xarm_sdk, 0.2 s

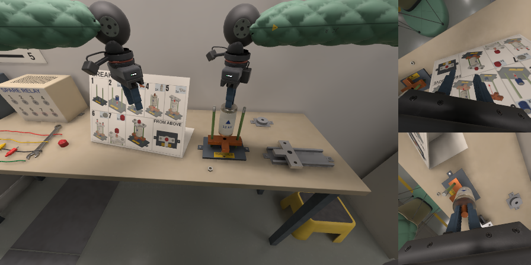R 580 -151 210, 0 0 -100, 87 -50 0, 15. L 597 165 213, 0 0 -100, 76 65 0, 42. Camera 146 -7 453, 76 -7 -65, -9 -100 0
right.set_servo_cartesian([580.2, -151.0, 209.8, 179.8, -0.1, 59.9])
right.set_gripper_position(119)
left.set_servo_cartesian([596.6, 164.5, 213.1, -179.9, 0.1, 130.9])
left.set_gripper_position(325)

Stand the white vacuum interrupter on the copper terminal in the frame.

right.set_servo_cartesian([569.6, -146.8, 208.5, 179.9, -0.2, 59.9])
right.set_gripper_position(0)
left.set_servo_cartesian([596.4, 164.1, 213.2, -179.9, 0.1, 130.9])
